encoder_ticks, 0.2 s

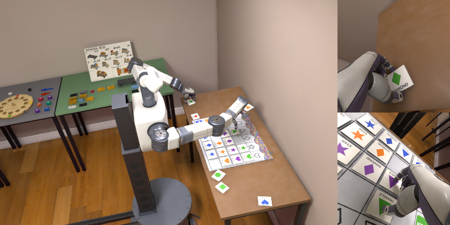R joints 82 -11 -93 36 109 -103 -132, 548 61 39, 12 0 -99, -99 1 -12, 42, tips 15 8 125, 15 86 125, 6 44 74, -10 41 66, -21 39 60. L joints 62 107 -94 125 40 -35 63, 369 489 15, 0 0 -100, -97 -26 0, 35, tips 14 -11 125, 15 -80 126, 6 -43 71, -10 -40 63, -21 -40 57. Torso joints 596. Base. Camera 47 -1416 1474, 6 78 -63, 98 -16 -11
2979,1927,987,2455,3286,878,550,42,15,8,125,15,86,125,6,44,74,-10,41,66,-21,39,60,2751,3262,979,3468,2498,1649,2767,35,14,-11,125,15,-80,126,6,-43,71,-10,-40,63,-21,-40,57,596,0,0,2048

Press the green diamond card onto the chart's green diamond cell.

2985,2000,1008,2570,3302,891,639,50,16,2,125,15,91,125,6,44,74,-10,41,66,-22,39,59,2750,3264,985,3470,2507,1646,2760,33,15,-13,125,15,-79,126,6,-43,71,-10,-40,64,-21,-40,57,596,0,0,2048
